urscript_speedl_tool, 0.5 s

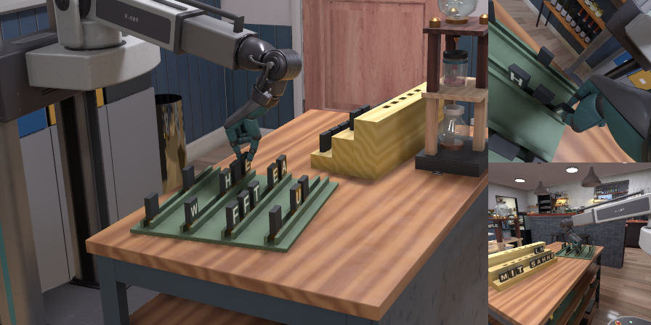R -25 596 1755, 10 99 -4, -93 10 36, 0, tips 15 38 122, 16 61 122, 7 33 80, -8 29 71, -16 30 62. Camera 664, -2 33 94, 100 5 0

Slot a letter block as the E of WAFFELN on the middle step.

speedl(in_tool([0.000, -0.002, -0.029, 0.00, 0.00, 0.00]), a=5)
rq_move(255)
set_thumb([0.000, 0.000, 0.000])
set_index([0.000, 0.000, 0.000])
set_middle([0.000, -0.002, -0.009])
set_ring([0.001, -0.002, -0.008])
set_little([-0.001, 0.002, -0.005])
